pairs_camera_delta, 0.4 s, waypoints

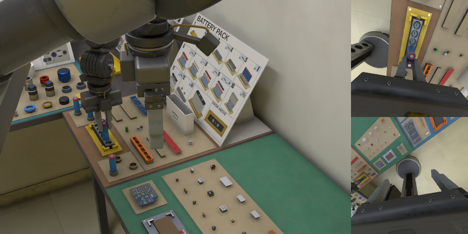R -35 2 740, 1 83 55, 10 55 -83, 110. L -214 26 1412, 2 84 55, 89 -26 37, 17. Base. Camera 868, -1 -83 -55

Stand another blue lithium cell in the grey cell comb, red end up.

R: position x=+0 y=+0 z=+0 | L: position x=-1 y=+4 z=+3 rotation rx=+0.0 ry=+0.0 rz=-0.1 grip=+12 | base forward=+0 left=+0 turn_left=+0.0
